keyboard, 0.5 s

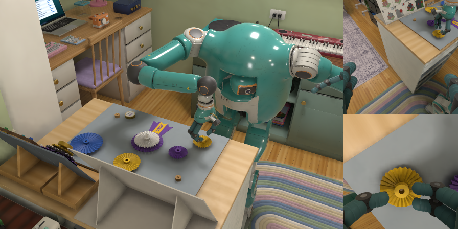R 124 870 1072, 0 100 -1, -81 0 -58, 30, tips 0 -24 130, 12 23 131, -12 22 131. L 559 664 1033, -69 63 -36, -41 8 91, 126, tips 0 75 145, 12 -74 147, -12 -74 147. Base. Camera 1747, 0 58 82, 100 0 0

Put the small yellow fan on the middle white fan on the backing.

R> a3 f18 w2 x1
